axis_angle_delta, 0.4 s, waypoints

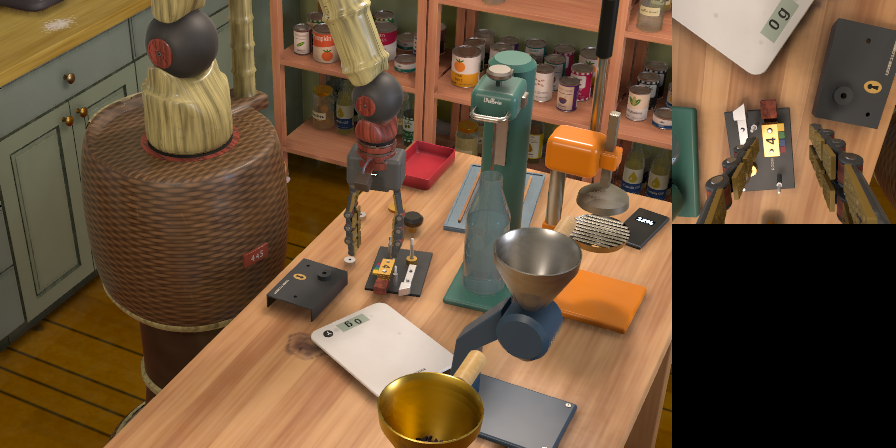R 425 81 80, 0 -1 -100, -88 -48 0, 59. Camera 1482 -1096 1116, -59 60 -53, 72 70 -1

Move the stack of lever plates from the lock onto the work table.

position: 0.8 1.6 -2.1; rotation: 0.30 -0.01 0.95 1.6; gripper: 4.3
